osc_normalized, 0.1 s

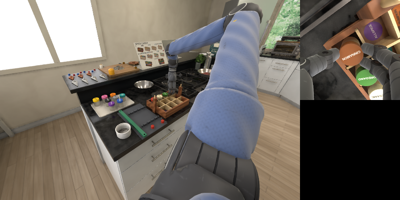R 423 -972 71, 0 0 -100, -58 82 0, 38, tips 0 -31 176, 15 30 178, -15 30 178. Base. Head -59 31. Camera 99 -87 543, 44 -73 -52, -86 -52 0

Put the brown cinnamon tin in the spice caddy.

[-0.001, -0.003, 0.006, 0.000, 0.000, 0.000, 0.57, 0.000, -0.066, 0.019, 0.000, 0.056, 0.012, 0.000, 0.053, 0.012, 0.000, 0.000, 0.000, 0.000, 0.000]
